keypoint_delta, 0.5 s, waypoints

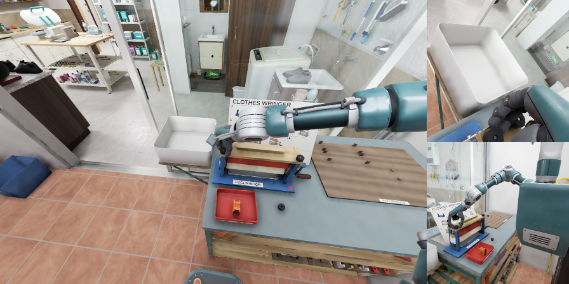R 38 425 367, 0 100 0, -42 0 91, 29, tips 15 25 124, 24 68 125, 6 69 126, -10 40 64, -21 39 57. Base. Camera 624, 0 72 69, 100 0 0

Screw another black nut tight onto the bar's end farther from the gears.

R501498503519500521474499478t500500500i500500500m500500500r500500502l501501502 B500500500
